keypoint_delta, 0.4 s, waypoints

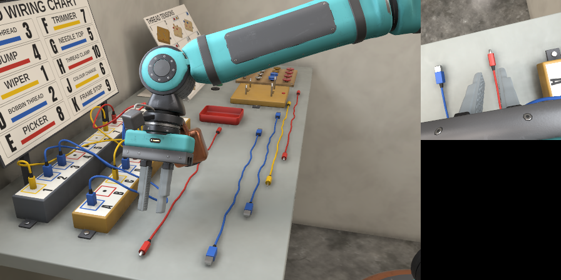R -96 386 593, -11 87 -47, -97 0 24, 21. Base. Camera 455, 0 41 91, 100 0 0

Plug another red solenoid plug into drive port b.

R492551471497499498497499499 B500500500
